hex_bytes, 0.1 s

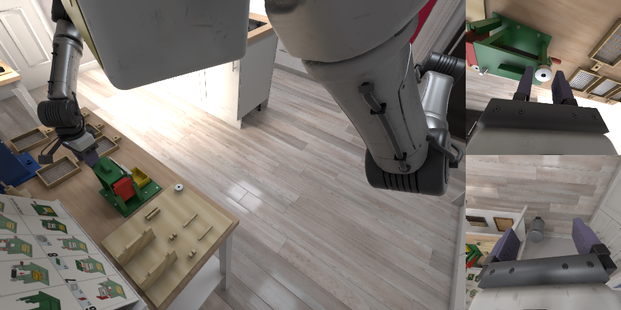R 476 407 518, -2 100 7, 91 5 -41, 94. L -451 548 505, 0 100 0, -88 0 48, 35. Base. Camera 721, 2 72 69, 100 -3 0

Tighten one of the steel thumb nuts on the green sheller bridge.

8008008008008008000008027FB8027FB7FD557A04800800800
